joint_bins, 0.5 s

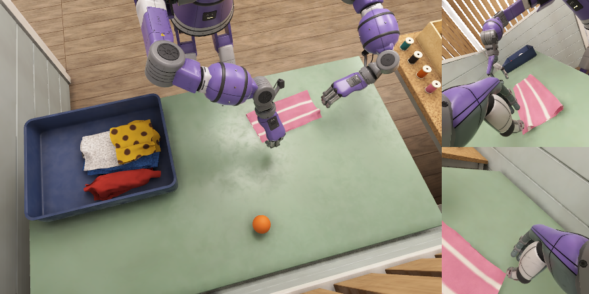R joints 125 6 -113 87 71 -55 75, 526 103 82, -17 0 -98, 94 30 -17, 21, tips 15 29 124, 21 65 125, 4 64 125, -13 65 121. L joints 79 76 -65 78 139 -74 -94, 443 358 83, 2 -28 -96, -17 95 -28, 21, tips 15 -28 124, 21 -65 125, 4 -65 125, -12 -65 122. Torso joints 407. Base. Camera 897 -183 1040, -36 10 -93, 25 97 1

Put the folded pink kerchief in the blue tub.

131 147 129 166 102 148 119 116 128 120 128 128 136 128 128 138 128 128 138 128 132 127 129 145 114 140 147 114 128 136 128 128 120 128 128 120 128 128 120 128 128 128 128 128
